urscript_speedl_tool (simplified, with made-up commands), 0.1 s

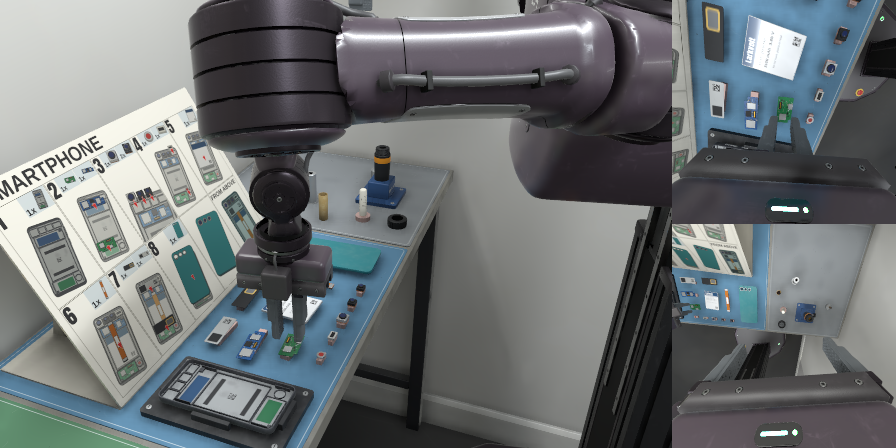R 39 169 1015, 0 100 0, 17 0 99, 110. L -65 504 628, 0 100 0, 98 0 -21, 18. Base. Camera 548, 0 48 88, 100 1 0

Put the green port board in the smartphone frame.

right: speedl(in_tool([0.000, 0.000, 0.000, 0.00, 0.00, 0.00]), a=5)
right: rq_move(0)
left: speedl(in_tool([0.000, 0.001, 0.059, 0.00, 0.00, 0.00]), a=5)
left: rq_move(213)
set_base([0.000, 0.000, 0.00])
